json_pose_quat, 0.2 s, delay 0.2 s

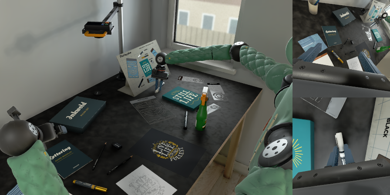R 877 -574 17, -3 24 -97, 99 14 0, 17. L 773 466 345, 41 -67 -62, -68 -68 28, 110. Base. Camera 174 901 882, 41 -76 -50, -88 -48 1
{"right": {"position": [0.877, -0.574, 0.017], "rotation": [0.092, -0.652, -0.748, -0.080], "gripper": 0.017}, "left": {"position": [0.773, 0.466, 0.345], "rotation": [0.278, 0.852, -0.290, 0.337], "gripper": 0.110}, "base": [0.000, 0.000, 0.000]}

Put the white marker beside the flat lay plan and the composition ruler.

{"right": {"position": [0.877, -0.573, 0.016], "gripper": 0.009}, "left": {"rotation": [0.278, 0.852, -0.290, 0.336]}}
